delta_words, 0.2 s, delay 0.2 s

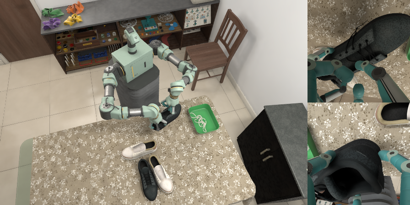R 10 1317 633, 15 98 14, -94 10 33, 91, tips 0 -57 147, 46 22 146, -47 22 147. L 95 1256 707, -16 98 -13, 74 20 65, 9, tips 0 0 147, 16 -9 109, -16 -10 109. Base. Camera 1564, -1 85 52, 100 1 0

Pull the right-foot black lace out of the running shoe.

R up 1 tipaway 0 close 15t499528497i481487497m531474489 L left 12 down 30 near 8 tipaway 4 tipright 5 open 1t500500500i500500500m500500500 B500500500
